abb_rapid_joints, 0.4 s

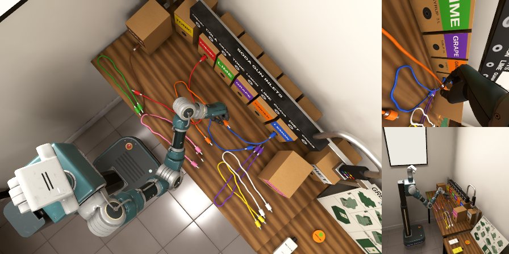R joints 36 9 -29 98 -29 -102 -3, 600 -184 132, -2 -72 -69, 100 -3 0, 1, tips 14 39 124, 15 64 125, 7 45 63, -10 43 56, -22 42 51. Torso joints 730. Base. Camera 406 -183 1338, 6 6 -100, 75 -66 1
MoveAbsJ [35.6,9.0,-29.2,98.2,-29.3,-102.3,-2.5], vmax, fine, tool0;
g_MoveTo 0.8;
Set_thumb [14.3,39.0,123.9];
Set_index [15.1,64.4,124.5];
Set_middle [6.6,45.2,62.5];
Set_ring [-9.9,42.9,56.2];
Set_little [-22.0,42.0,51.2];
Set_torso [729.6];
Set_base [0.0,0.0,0.0];

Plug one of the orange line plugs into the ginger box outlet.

MoveAbsJ [32.3,17.1,-24.9,104.1,-13.4,-88.8,-13.6], vmax, fine, tool0;
g_MoveTo 0.0;
Set_thumb [20.0,72.0,106.9];
Set_index [20.8,33.5,110.1];
Set_ring [-10.0,43.1,56.7];
Set_little [-21.7,42.0,51.2];
Set_base [0.1,-0.2,0.0];
